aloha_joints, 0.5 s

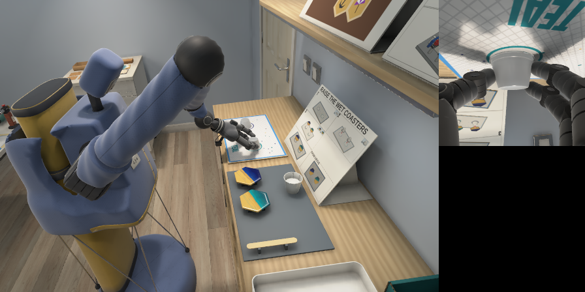R joints 133 9 -112 137 -64 -30 114, 635 116 41, 73 27 -62, -28 96 8, 41, tips 0 -32 176, 15 34 178, -15 30 178. Torso joints 461. Base. Camera 574 -976 746, -7 83 -55, 100 2 -8
[2.326, 0.157, -1.958, 2.389, -1.118, -0.527, 1.985, 0.27, 0.000, -0.032, 0.176, 0.015, 0.034, 0.178, -0.015, 0.030, 0.178, 0.461, 0.000, 0.000, 0.000]

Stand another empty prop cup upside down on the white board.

[2.327, 0.151, -1.957, 2.395, -1.123, -0.527, 1.996, 0.18, 0.000, -0.030, 0.176, 0.015, 0.032, 0.178, -0.015, 0.029, 0.178, 0.461, 0.000, 0.000, 0.000]
